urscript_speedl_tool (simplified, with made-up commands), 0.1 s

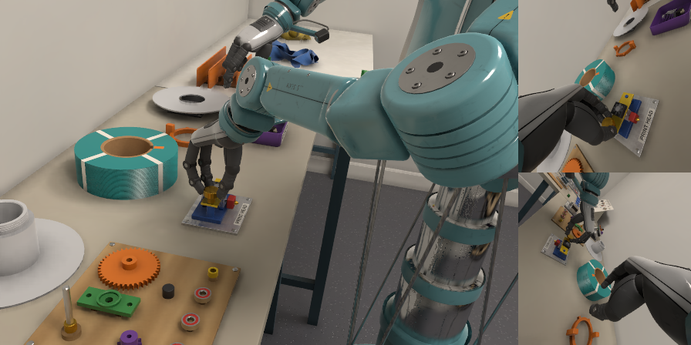R -18 288 925, -32 95 -2, -61 -23 -76, 23, tips 15 20 125, 16 73 126, 6 44 74. L -38 385 668, 0 100 -1, 76 -1 -65, 17, tips 16 -31 124, 21 -62 125, 3 -63 125. Base. Camera 450, 4 46 88, 100 -9 0

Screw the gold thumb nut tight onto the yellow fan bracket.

right: speedl(in_tool([0.000, 0.000, 0.000, 0.00, 0.00, 0.00]), a=5)
right: rq_move(194)
right: set_thumb([0.000, 0.000, 0.000])
right: set_index([0.000, 0.000, 0.000])
right: set_middle([0.000, 0.000, 0.000])
left: speedl(in_tool([0.002, 0.007, -0.002, 0.07, -0.03, 1.43]), a=5)
left: rq_move(250)
left: set_thumb([0.000, 0.000, 0.000])
left: set_index([0.000, 0.000, 0.000])
left: set_middle([0.000, 0.000, 0.000])
set_base([0.000, 0.000, 0.00])
